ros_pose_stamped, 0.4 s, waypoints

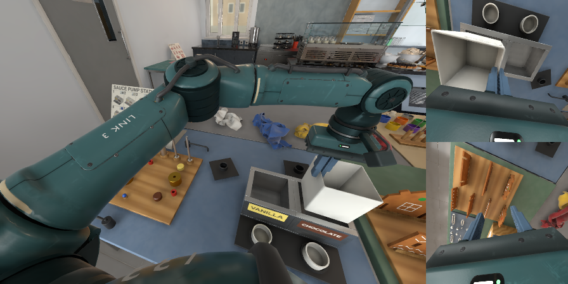R 454 -515 383, 0 0 -100, 84 55 0, 59. L 422 -162 226, 0 -2 -100, 5 100 -2, 2. Base. Camera 111 26 519, 74 24 -63, 30 -95 0
right_pose: {position: {x: 0.4538, y: -0.5153, z: 0.3829}, orientation: {x: -0.475, y: -0.880, z: 0.001, w: 0.001}}
right_gripper: {position: 0.0586}
left_pose: {position: {x: 0.4221, y: -0.1615, z: 0.2265}, orientation: {x: 0.024, y: 1.000, z: -0.008, w: 0.001}}
left_gripper: {position: 0.0024}
base: {forward: 0.0000, left: 0.0000, turn_left: 0.000}

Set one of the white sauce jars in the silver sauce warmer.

right_pose: {position: {x: 0.4538, y: -0.5150, z: 0.3827}, orientation: {x: -0.475, y: -0.880, z: 0.002, w: 0.001}}
left_pose: {position: {x: 0.4240, y: -0.1615, z: 0.1777}, orientation: {x: 0.020, y: 1.000, z: -0.014, w: -0.001}}
left_gripper: {position: 0.0000}
base: {forward: -0.0001, left: 0.0000, turn_left: 0.000}
